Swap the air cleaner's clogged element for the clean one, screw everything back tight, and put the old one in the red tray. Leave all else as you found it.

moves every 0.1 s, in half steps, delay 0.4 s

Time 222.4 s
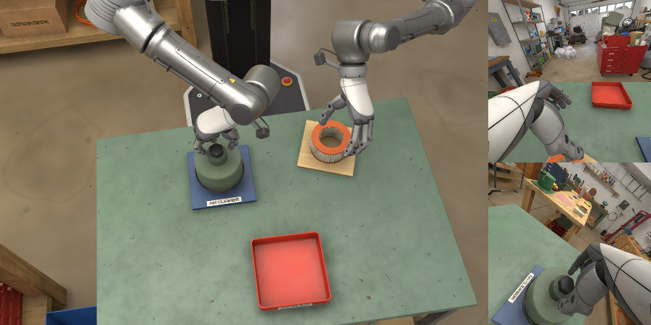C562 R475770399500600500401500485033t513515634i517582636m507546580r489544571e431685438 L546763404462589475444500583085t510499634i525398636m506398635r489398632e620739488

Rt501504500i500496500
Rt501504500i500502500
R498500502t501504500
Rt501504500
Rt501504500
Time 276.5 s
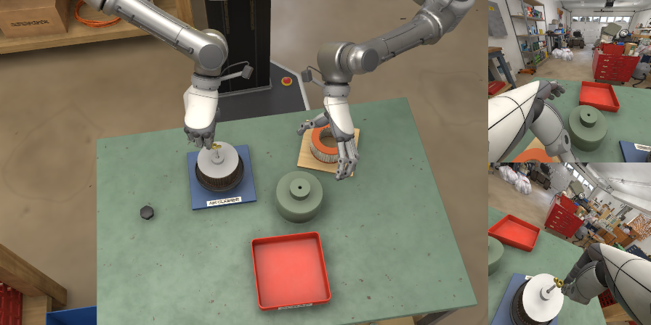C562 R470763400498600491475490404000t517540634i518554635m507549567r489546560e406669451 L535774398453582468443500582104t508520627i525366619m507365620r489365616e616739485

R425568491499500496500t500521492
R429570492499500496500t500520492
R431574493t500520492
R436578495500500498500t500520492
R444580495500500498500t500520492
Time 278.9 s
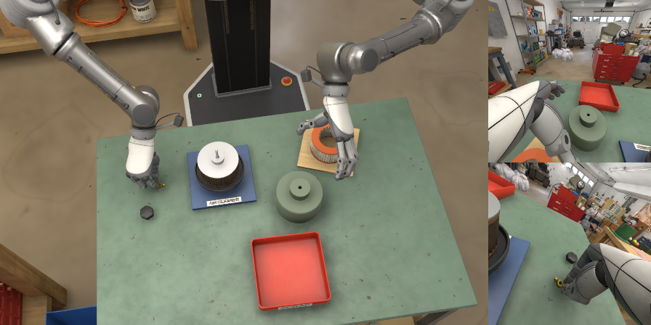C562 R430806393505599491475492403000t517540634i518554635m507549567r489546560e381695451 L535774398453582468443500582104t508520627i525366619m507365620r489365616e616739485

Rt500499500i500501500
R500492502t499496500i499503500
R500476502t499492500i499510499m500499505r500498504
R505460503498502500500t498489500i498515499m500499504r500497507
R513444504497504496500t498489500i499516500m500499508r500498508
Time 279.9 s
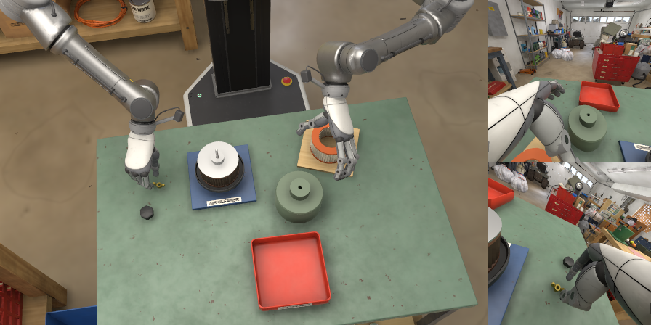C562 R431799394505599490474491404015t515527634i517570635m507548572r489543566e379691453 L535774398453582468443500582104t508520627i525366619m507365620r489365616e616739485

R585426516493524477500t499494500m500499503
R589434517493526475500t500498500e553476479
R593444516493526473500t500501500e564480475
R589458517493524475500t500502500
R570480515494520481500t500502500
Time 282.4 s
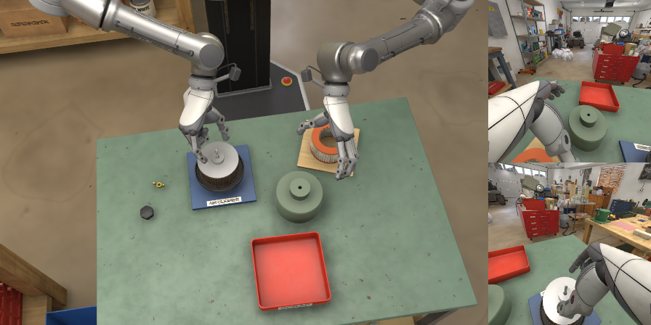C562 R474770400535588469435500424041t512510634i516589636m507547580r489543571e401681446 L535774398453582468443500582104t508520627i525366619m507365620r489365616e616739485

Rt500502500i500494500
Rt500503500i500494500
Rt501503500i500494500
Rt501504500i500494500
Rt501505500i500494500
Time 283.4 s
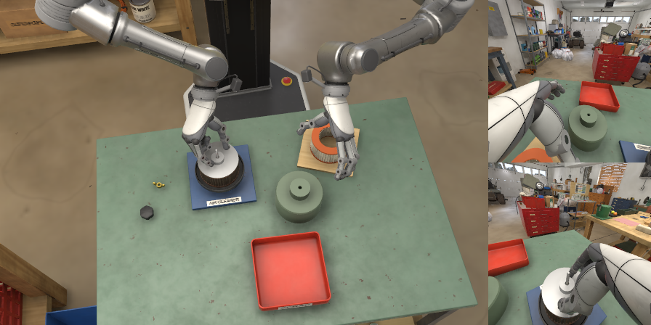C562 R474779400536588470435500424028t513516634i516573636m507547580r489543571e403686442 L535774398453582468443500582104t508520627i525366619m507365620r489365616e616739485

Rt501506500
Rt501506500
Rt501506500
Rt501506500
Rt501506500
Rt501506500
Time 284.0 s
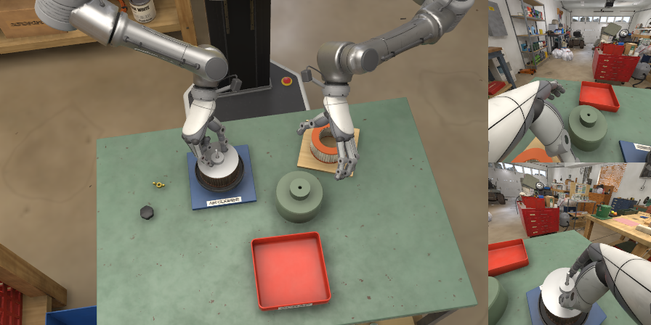C562 R474779400536588470435500424020t514523634i516574636m507547580r489543571e403686442 L535774398453582468443500582104t508520627i525366619m507365620r489365616e616739485

Rt500504499i500493499
Rt501510497i502486497m500500497r500500497
Rt501516495i503480494
Rt501517495m500500496r500500497
Rt501518495i502481494m500500497r500500497
Rt501518495m500500497r500500497
Rt501518495m500500497r500500497
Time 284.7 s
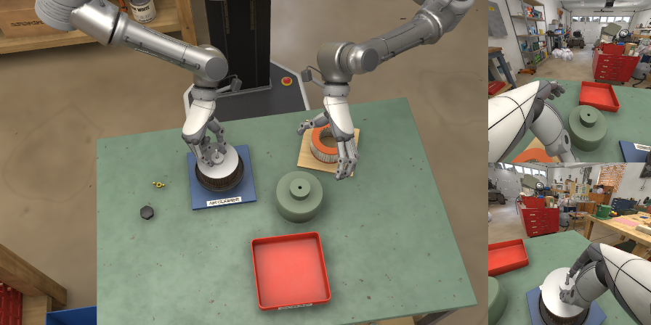C562 R474779400536588470435500424014t515529634i516573636m507547579r489543571e403686442 L535774398453582468443500582104t508520627i525366619m507365620r489365616e616739485

Rt501518495m500500497r500501497
Rt501515496i502484496m500500497r500501497
R500494502t500508498i501491498m500500497r500501497e508492500
R500482502t500508498m500500497e503486504
R498470502t500509498m500501498r500501498
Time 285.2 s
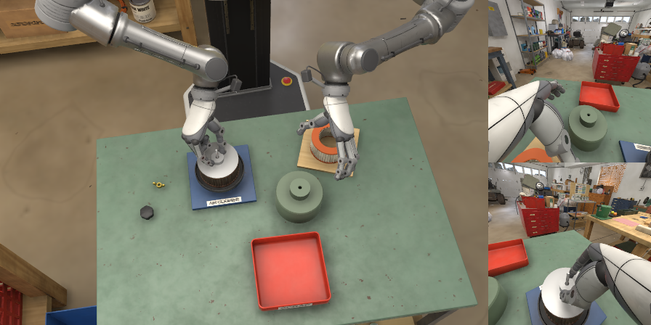C562 R474779400535588470435500424013t515530634i516571635m507547574r489544565e403686442 L535774398453582468443500582104t508520627i525366619m507365620r489365616e616739485

R498466502t500509498m500501498r500502499
R498466502t501510498m500501499
R500466502t501512497i502488497
R500466502t500514497i502487497m500501499 L490498502
R500466502t501516496i503485496 L468498502
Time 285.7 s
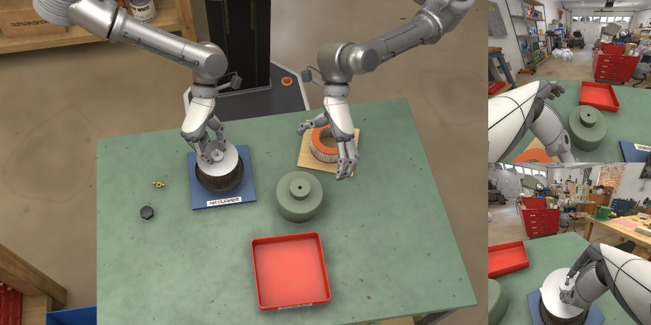C562 R474775400535588469435500424014t515529634i516571636m507547569r489545561e403684443 L535774398453582468443500582104t508520627i525366619m507365620r489365616e616739485

R498468502t501517495i503483495r500500499 L444498503
R498466500t501518495i503481494 L421498504
R492466500500502500500t501518495 L409498504
R481462498500504500500t501518495 L403498505
R459468490500508500500t501518495 L405498505
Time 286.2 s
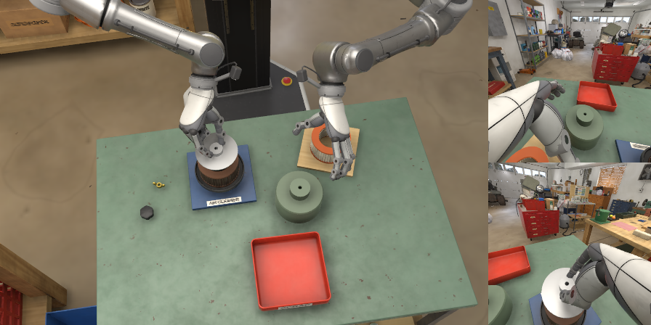C562 R474767400535588469435500424014t515530634i517571636m507549568r489547561e401679446 L531774398453582467443500582104t508520627i525366619m507365620r489365616e615739483

R433482481500514500500t501518495e458498523 L407498506
R411500475500518500500t501518495e452506524 L415496505
R405512472500520500500t501518495 L434498505
R405520472500520500500t501518495 L458498504
R409526473500520500500t501518495 L482498504
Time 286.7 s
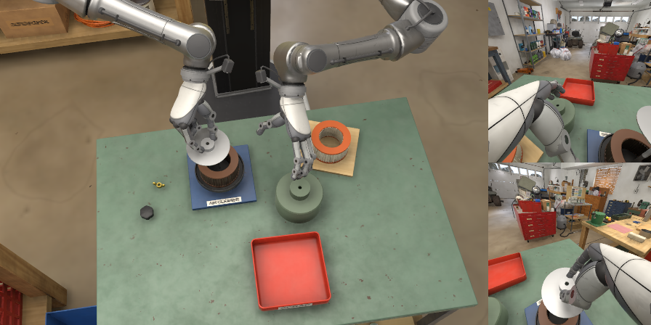C562 R468759398534588468431500427014t515530634i517571636m507549568r489547560e396676451 L507774399453582468443500582104t508520627i525366619m507365620r489365616e599741470

R413532474500520500500t501518495
R416540476498520502500t501518495e473524505
R418548476498518502500t501518495e482526500
R424554476500516500500t501518495
R439554482500514500500t501518495
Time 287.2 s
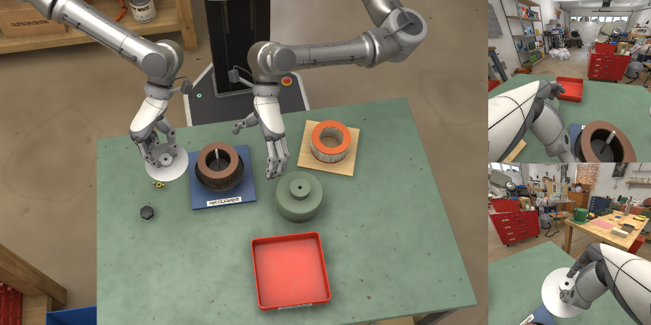C562 R443764390529588463420501440014t515530634i517571636m507549568r489547560e382680457 L495774399453582468443500582104t508520627i525366619m507365620r489365616e586741463

R464550491498510500500t501518495
R485536499t501518495
R496516501t501518495
Rt501518495
Rt501518495
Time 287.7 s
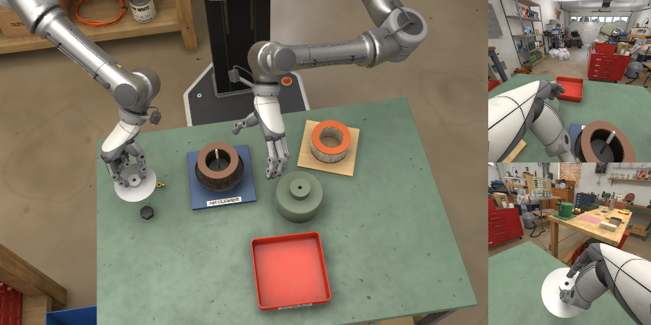C562 R424778383523588459412501453014t515530634i517571636m507549568r489547560e376687458 L495774399453582468443500582104t508520627i525366619m507365620r489365616e586741463

Rt501518495
Rt501518495
Rt501518495
R505496503t501518495 L505498503
R507496503t501518495
R505496503t501518495
Rt501518495 L502498502
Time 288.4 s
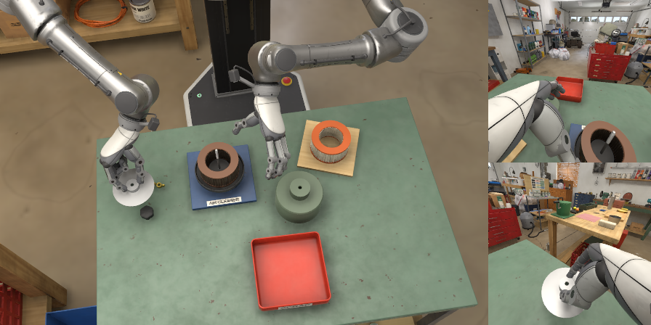C562 R422782382522588459412500453014t515530634i517571636m507549568r489547560e376690456 L495774399453582468443500582104t508520627i525366619m507365620r489365616e586741463

Rt501518495
Rt501518495
Rt501518495
Rt501518495
Rt501518495
Rt501518495
Rt501518495
Rt501518495
Rt501518495
Rt501518495
Rt501518495
Rt501518495
Rt501518495
Rt501518495
Rt501518495
Rt501518495
Rt501518495
Rt501518495
Rt501518495
Rt501518495
Rt501518495
Rt501518495
Rt501518495
Rt501518495
Rt501518495
Rt501518495 L496498503
Rt501518495 L476494505
Rt501518495 L452490504
Rt501518495 L427488504
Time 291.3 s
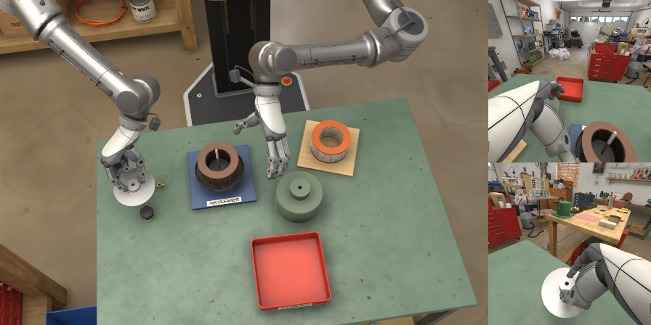C562 R423782382522588458412500453014t515530634i517571636m507549568r489547560e376690456 L495774399453582468443500582104t508520627i525366619m507365620r489365616e587741463

Rt501518495 L417490504e424502475
Rt501518495 L432500506
Rt501518495 L456510505
Rt501518495 L482510504
Rt501518495
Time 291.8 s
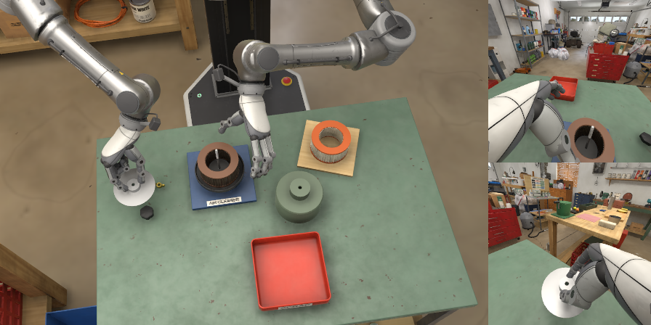C562 R423782382522588458411500453014t515530634i517571636m507549568r489547560e376690456 L483772399453582468443500582104t508520627i525366619m507365620r489365616e578740460

Rt501518495 L503498504
Rt501518495
Rt501518495
Rt501518495
Rt501518495
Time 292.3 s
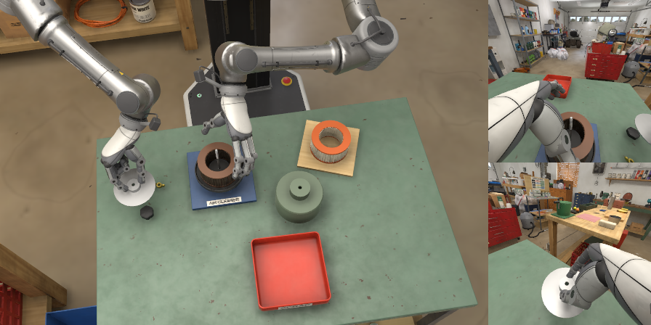C562 R423781382522588458412500453014t515530634i517571636m507549568r489547560e376690456 L475774399453582468443500582104t508520627i525366619m507365620r489365616e568741457

Rt501518495
Rt501518495
Rt501518495
Rt501518495
Rt501518495 L503502504t499508498i500501501m499503502r500502502
Rt501518495 L503516504t500495504i500504504m499506505r500505504
Rt501518495 L500530502t501495502r500505504
Rt501518495 L500538502t500498500i500504504m500505504r500505504
Rt501518495 L500538502t499505498i500505504m500506504r500504504
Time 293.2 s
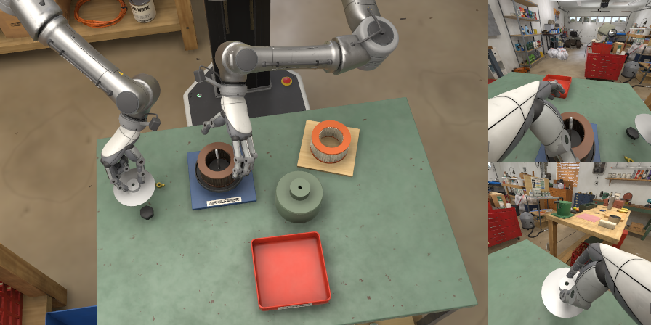C562 R423782382522588458412500453014t515530634i517571636m507549568r489547560e376690456 L475774399453582468443500582104t508520627i525366619m507365620r489365616e568741457

Rt501518495 L503536504t499506498i500505504m500506504r500504504
Rt501518495 L503530504i500506504m500505503r500505504
Rt501518495 Lt500500499i500506504m500505503r500506504
Rt501518495 L501502504t500497500i500506504m500505503r500507504
Rt501518495 Lt501496500i500505503m500504503r500506504
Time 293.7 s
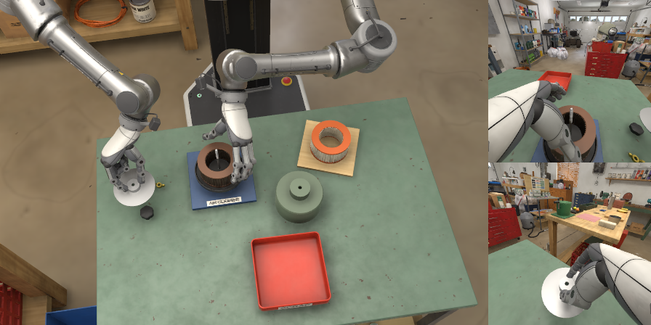C562 R423782382522588459412500453014t515530634i517571636m507549568r489547560e376690456 L475782399453582468443500582104t507522627i525371624m506373626r489372622e569745458

Rt501518495 Lt501496501i500506503m500504503r500506503
Rt501518495 Lt501495502i500505503m500505503r500506503
Rt501518495 L502498502t501495503i500504503m500505503r500506502
Rt501518495 Lt500495504i500504503m500506502r500505501
Rt501518495 Lt500496503i500506502m500505501r500505500
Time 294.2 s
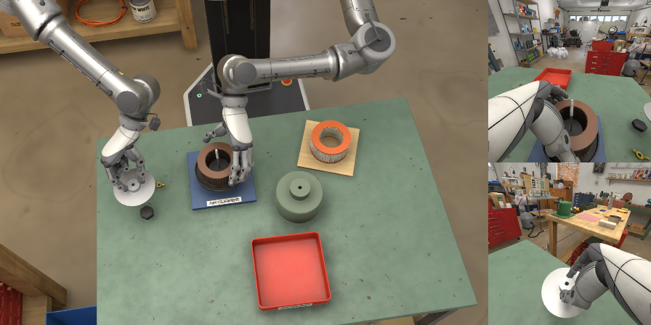C562 R423782382522588458412500453014t515530634i517571636m507549568r489547560e376690456 L475786399453582468443500582104t507522627i525380631m506381632r489381628e569748459

Rt501518495 Lt501495503i500506502m500505500r500505500
Rt501518495 Lt501493503i500503501m500505500r500506500
Rt501518495 Lt501494502i500505500m500505500r500506500
Rt501518495 Lt500498500i500501500m500505500r500506500
Rt501518495 Lt500496501i500502501m500501500r500502500
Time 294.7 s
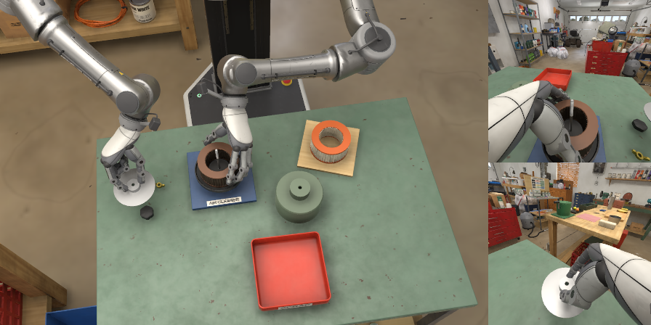C562 R423782382522588458412500453014t515530634i517571636m507549568r489547560e376690456 L475786399453582468443500582104t508515631i525388635m506389635r489389631e569748459

Rt501518495 Lt500485503i500506502m500504500
Rt501518495 Lt500473504i499514503m500506500
Rt501518495 Lt500468504i499518503m500509500
Rt501518495 Lt500470503m500510500
Rt501518495 Lt500469503i499520502m500513500r500503500
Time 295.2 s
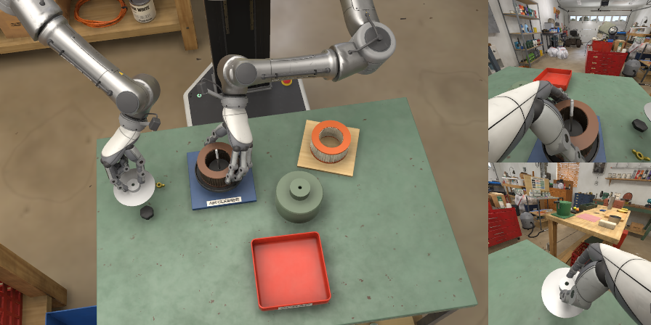C562 R423782382522588459412500453014t515530634i517571636m507549568r489547560e376690456 L475786399453582468443500582103t509511632i525390635m506394635r489397631e569748459

Rt501518495 Lt500469503
Rt501518495 L500494502t500469503i499519502r500506501
Rt501518495 L500480502t499469503i499517502r500506501
Rt501518495 L500460502t499468503m500512500
Rt501518495 L500442502t499468503i499516502e499478494
Rt501518495 L503428504t499468503r500504500
Rt501518495 L502406502t499468503
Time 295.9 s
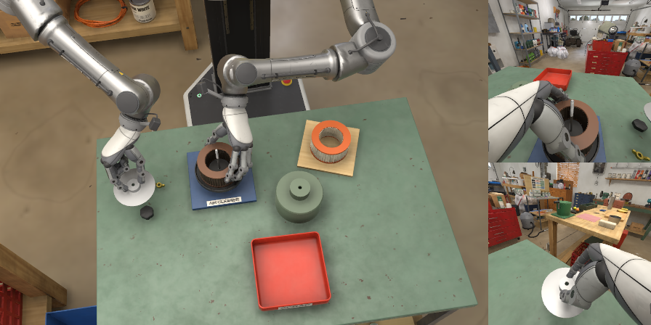C562 R423782382522588459412500453014t515530634i517571636m507549568r489547560e376690456 L475786399453582468443499582098t509508633i525394636m506394635r489398631e569748459

Rt501518495 L507394495t499468503
Rt501518495 L522398475500496500500t499468503
Rt501518495 L537420452500494500500t499468503e510460498
Rt501518495 L553460430498492500500t499468503e517486503
Rt501518495 L565496416498490500500t499468503e517504505
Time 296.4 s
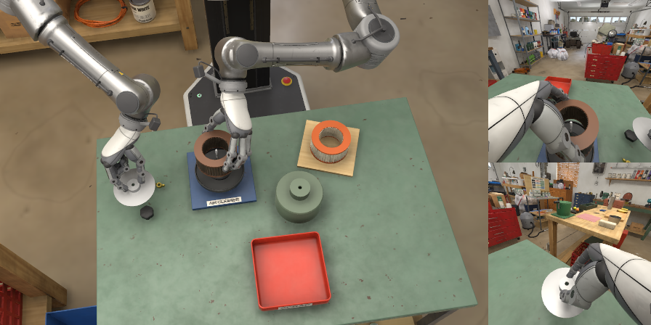C562 R423782382522588458412500453014t515530634i517571636m507549568r489547560e376690456 L475767399453582467443500582098t509508633i525394636m507394635r489399631e568739457

Rt501518495 L566518413498490500500t499468503
Rt501518495 L564528414498490500500t498468503
Rt501518495 L565538416498490500500t498468503
Rt501518495 L565540418498488500500t498468503
Rt501518495 L563542418498488500500t498468503
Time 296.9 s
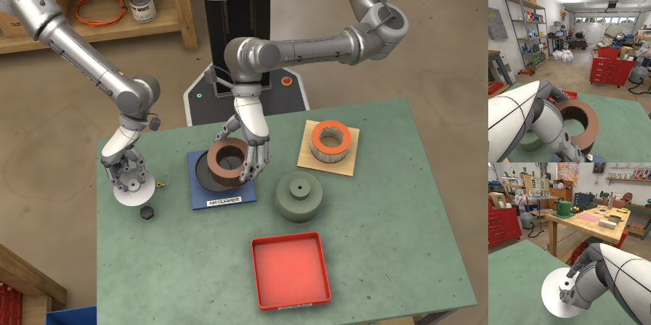C562 R423782382522588458412500453014t515530634i517571636m507549568r489547560e376690456 L487755382455582465438500578098t509508633i525394636m507394635r489399631e571730456

Rt501518495 L561544418498490500500t498468503e479526498
Rt501518495 L562546420498490500500t498468503
Rt501518495 L562550422498490500500t498469503r501505500
Rt501518495 L560552423498490500500t498469503
Rt501518495 L554556432498490500500t498469503
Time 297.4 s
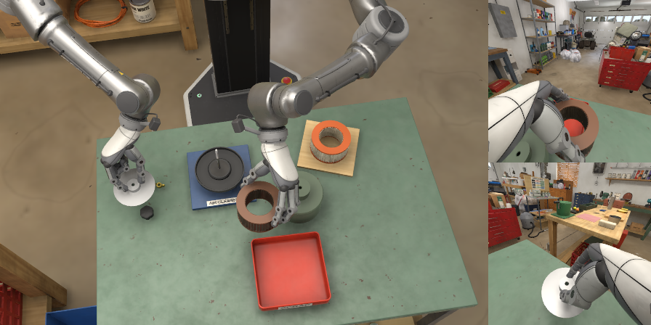C562 R423782382522588458412500453014t515530634i517571636m507549568r489547560e376690456 L504765359459582461431499572098t509508633i525394636m507394635r489399631e572733457

Rt501518495 L536556456t497469503r500504501
Rt501518495 L520548480496496499500t497469503
Rt501518495 L509526496t497469503
Rt501518495 L505506503t497469503r501504500
Rt501518495 Lt497469503
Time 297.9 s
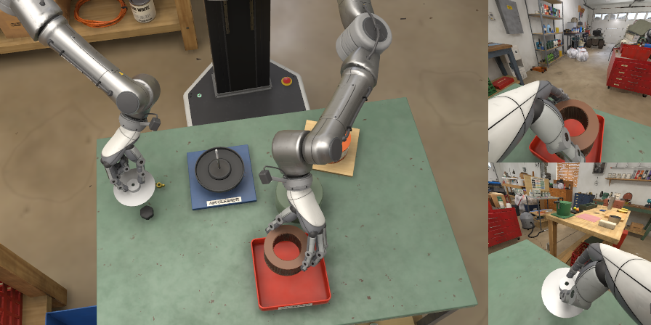C562 R423782382522588458411500453014t515530634i517571636m507549568r489547560e376689456 L518779339461582459426498567098t509508633i525394636m507395635r489399631e563736455

Rt501518495 L501498504t497469503
Rt501518495 Lt497469503
Rt501518495 Lt497469503m499512500
Rt501518495 Lt497469503
Rt501518495 Lt497469503
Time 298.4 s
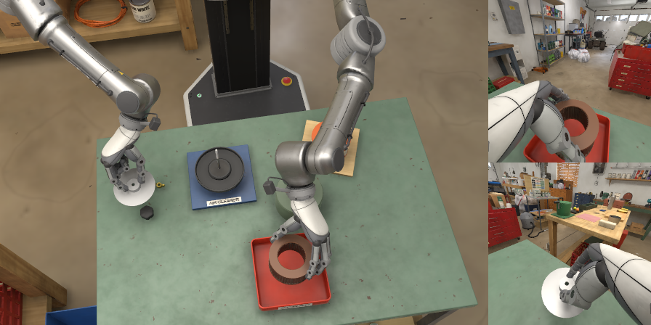C562 R423781382522588458412500453014t515530634i517571636m507549568r489547560e376689456 L520784337462582457425500566098t509508633i525394636m507395635r489399631e560738455

Rt501518495 L501494506t497469503
Rt501518495 Lt497469503
Rt501518495 Lt497469503
Rt501518495 L503496505t497469503
Rt501518495 Lt497469503
Rt501518495 Lt496469503
Rt501518495 L500510498502500500500t496469503
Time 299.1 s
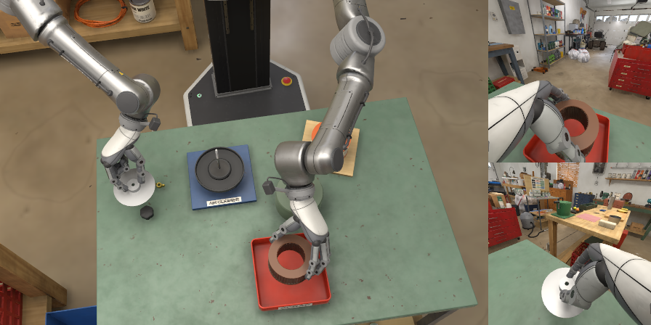C562 R423782382522588458412500453014t515530634i517571636m507549568r489547560e376689456 L520784337462582457425500566098t509508633i525394636m506395635r489399631e560738455

Rt501518495 L498528490508500498500t496469503i500516502
Rt501518495 L496544493t496469503
Rt501518495 L500550500t496469503
Rt501518495 L503542505t496469503
Rt501518495 L504528507t496469503
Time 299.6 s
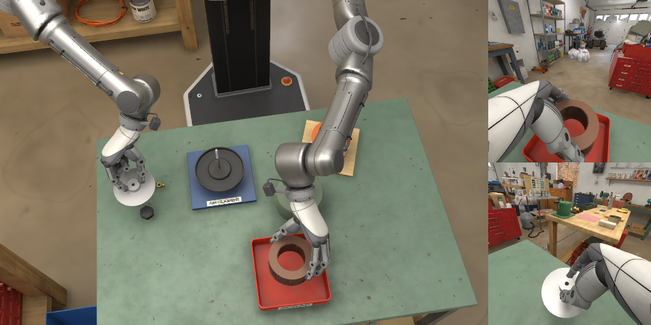C562 R423781383522588458412500453014t515530634i517571636m507549568r489547560e376689456 L520786336462583458425499566098t509508633i525394636m506395635r489399631e558738455

Rt501518495 L504514507t496469503
Rt501518495 Lt496469503
Rt501518495 L502496508t496469503i499515502
Rt501518495 Lt496469503
Rt501518495 Lt496472503i499514502m499510500
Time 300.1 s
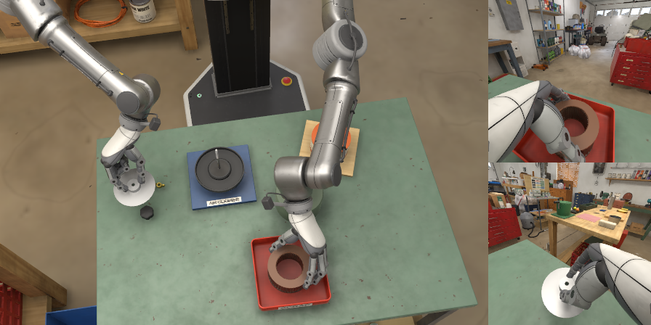C562 R423782382522588458412500453014t515530634i517571636m507549568r489547560e376689456 L519797335463584460425498566098t509508633i526394636m507395635r489399631e549740454

Rt501518495 Lt498488502i500506501m500505500r500502500
Rt501518495 Lt500501500i501500500m500499500r500499500
Rt501518495 Li500499500
Rt501518495 Lt500500499m500499500r500499500
Rt501518495 Lt500499499i500499500m500499500r500499500
Rt501518495 L501494506t500501499i500499501m500498500r500498500
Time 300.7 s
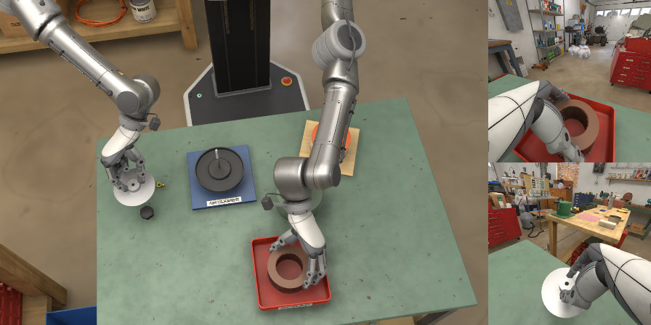C562 R423782382522588458412500453014t515530634i517571636m507549568r489547560e376689456 L519797335463584460425498566099t509509633i526394636m507394635r489398631e549741454

Rt501518495 L502478508t499507496i500494499m500494500r500493500
Rt501518495 L502456508t499508496i499491496m500489497r500490500
Rt501518495 L504442507r500488498e507468493
Rt501518495 L503442505t500502499r500490497e501466494
Rt501518495 L503458505t500499501
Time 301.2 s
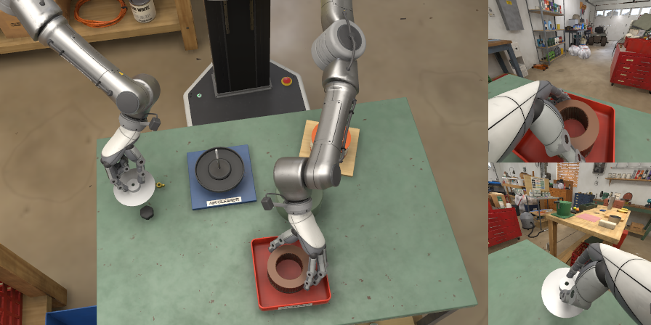C562 R423782382522588458412500453014t515530634i517571636m507549568r489547560e376689456 L519797335463584460425498566104t509512632i526390635m507392635r489396631e549740454

Rt501518495 L501480506t500498502
Rt501518495 L501494506500500500500t500498502
Rt501518495
Rt501518495 Lt500499500i500499500r499499499
Rt501518495 L509494523500498500500t500503497i500496497m500496497r499496497
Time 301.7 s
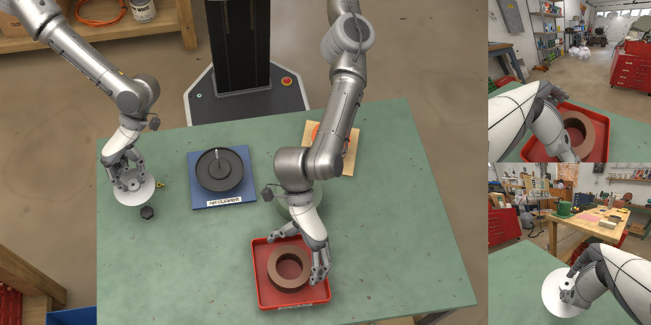C562 R423781383522588458412500453014t515530634i517571636m507549568r489547560e376690456 L520786335463584460425499566104t508518629i525382632m507381632r489381629e553735454

Rt501518495 L516494548t499507496i500492495m500492495r500492495
Rt501518495 L527492574502496498500t499512496i500490493m500489493r500491494
Rt501518495 L533494593504494499500t499512495i500489492m500489492r500489492
Rt501518495 L535492603504494499500t499510493i500491493m500491493r500492493
Rt501518495 L536494607505494497500m500495495r500494495e590508533
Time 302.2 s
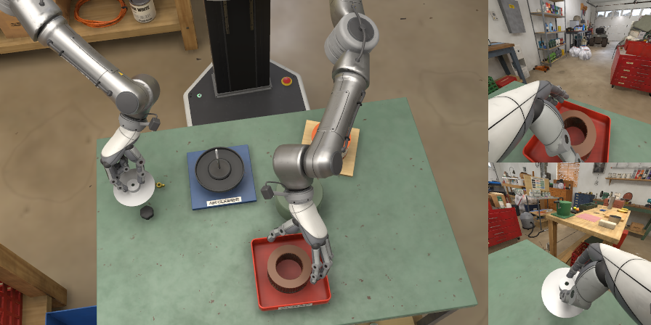C562 R423782382522588459412500453014t515530634i517571636m507549568r489547560e376690456 L520785337464584459424499565104t508518628i525380630m507380631r488379627e556735454

Rt501518495 L536494609505494497500r500497497
Rt501518495 L536494607506494499500t500500498
Rt501518495 L536494607506494499500
Rt501518495 L536492607505494497500
Rt501518495 L536494607505494497500
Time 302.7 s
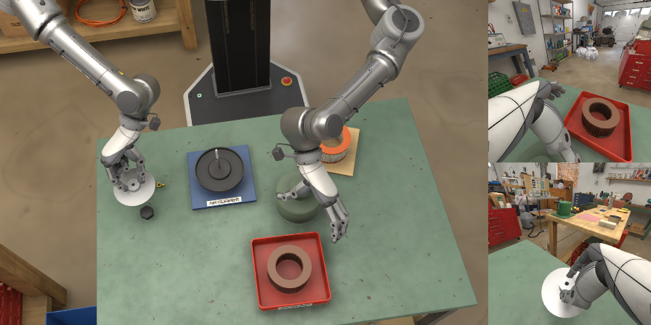C562 R423782383522588459412500453014t515530634i517571636m507549568r489547560e376690456 L528784362468585458420500560104t506532620i525366620m507366621r489365617e583736461

Rt501518495 L536494607505494497500
Rt501518495 L535494605506494499500
Rt501518495 L535494605506494499500e549498539
Rt501518495 L535496605505494497500e547500540
Rt501518495 L535498605505492497500
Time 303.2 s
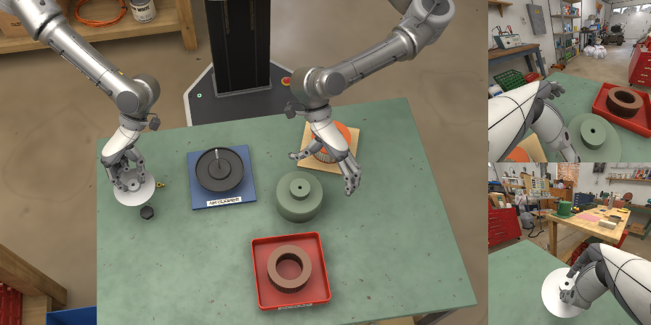C562 R423782382522588459412500453014t515530634i517571636m507549568r489547560e376690456 L537782389472586458417500555104t506532620i525366620m507366620r488364616e602735471

Rt501518495 L528506588505494497500
Rt501518495 L521516563504496497500
Rt501518495 L511516535
Rt501518495
Rt501518495
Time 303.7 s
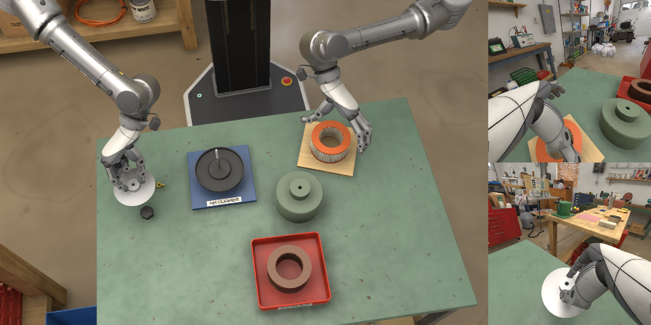C562 R423781383522588458412500453014t515530634i517571636m507549568r489547560e376690456 L546781416476588459413500550104t506532620i525366620m507366620r488364616e615733482

Rt501518495
Rt501518495
Rt501518495
Rt501518495
Rt501518495 L500500500
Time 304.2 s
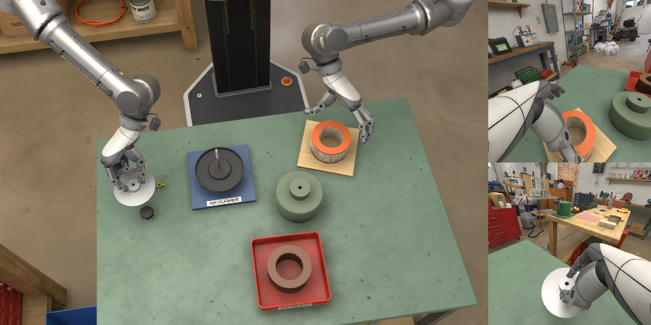C562 R423782382522588459412500453014t515530634i517571636m507549568r489547560e376690456 L548784422478589460413500549104t506532620i525366620m507366620r488364616e618734485

Rt501518495
Rt501518495 L500500502
Rt501518495
Rt501518495
Rt501518495 L500502502t500499503i500503502m500502502r500502502
Rt501518495 L500516502t500495505i500506504m500505504r500505504
Rt501518495 L502532502t500495505i500506504r500505504
Rt501518495 L502538502t500496503i500504504m500505504r500505504
Rt501518495 L502538502i500503503m500505504r500505504
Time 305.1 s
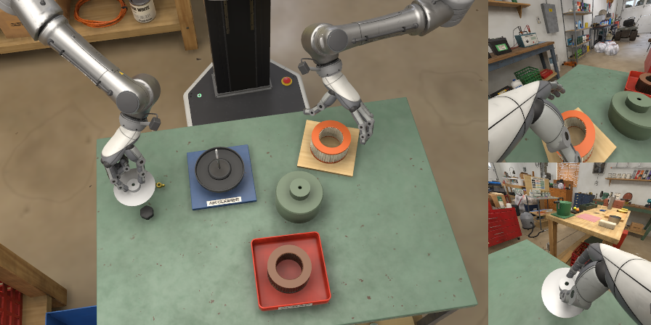C562 R423782382522588458412500453014t515530634i517571636m507549568r489547560e376690456 L548784422478589460413500549104t506532620i525366620m507366620r488364616e617734485

Rt501518495 L502536502t500499501i500504503m500505504r500505504
Rt501518495 L502530502t500499501i500506504m500505504r500505504
Rt501518495 L501516504t500499501i500505504m500505504r500505504
Rt501518495 L501504504t500499500i500505503m500505503r500505503
Rt501518495 Lt500498500i500506504m500506504r500506503
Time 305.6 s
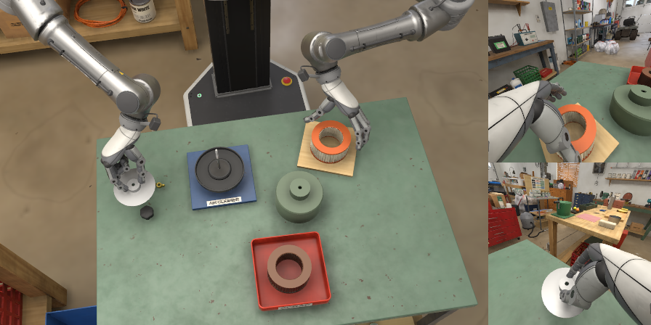C562 R423782382522588458412500453014t515530634i517571636m507549568r489547560e376690456 L548792422477589460413500549104t507527625i525372625m507372626r489371621e617739485

Rt501518495 L500498502t500497500i500506503m500506503r500506503
Rt501518495 Lt501496501i500505503m500505503r500505503
Rt501518495 Lt501496501i500506503m500506502r500504503
Rt501518495 Lt501496502m500505502r500504502
Rt501518495 Lt501495503i500506502m500505501r500505501
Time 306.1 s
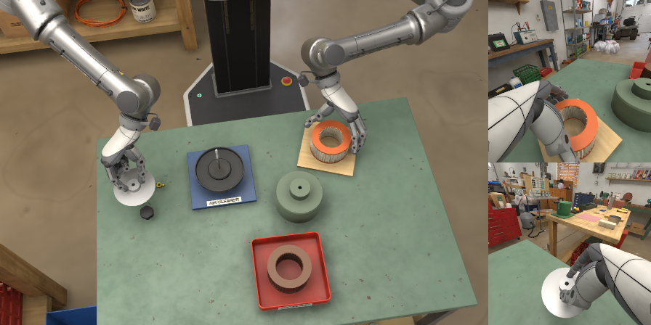C562 R423782382522588458412500453014t515530634i517571636m507549568r489547560e376690456 L549796422478589460413500549104t507524626i525380631m507380632r489379627e617741486

Rt501518495 Lt501495503i500503501m500504500r500506501
Rt501518495 Lt501495503i499500500m500505500
Rt501518495 Lt501495503i500498500m500505500r500506500
Rt501518495 Lt501495503m500506501
Rt501518495 Lt501494502m500505500r500505500
